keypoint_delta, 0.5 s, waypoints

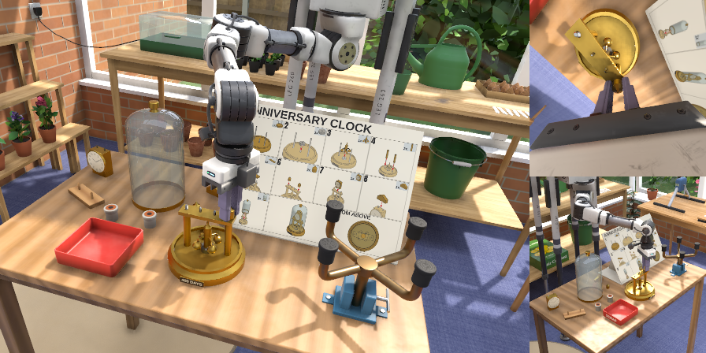R -30 433 612, 0 100 0, 59 0 81, 18. Base. Camera 567, 4 50 87, 100 -9 0

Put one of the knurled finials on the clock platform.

R500502499490500537508501466
